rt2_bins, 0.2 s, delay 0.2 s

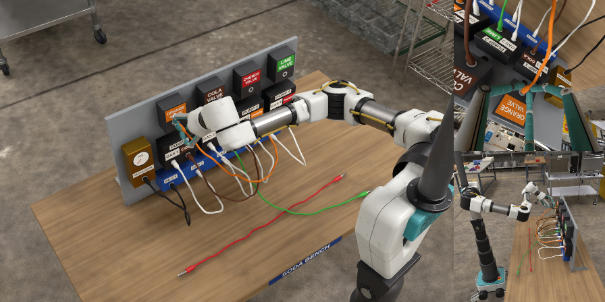R 703 70 330, 67 -5 -74, 6 100 -1, 11, tips 0 -19 199, 5 5 197, -8 5 197. Base. Camera -272 755 1492, 51 -45 -73, -67 -74 -1

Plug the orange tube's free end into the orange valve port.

0 126 128 128 125 97 123 247 128 131 129 128 127 127 128 128 128 128 128 128
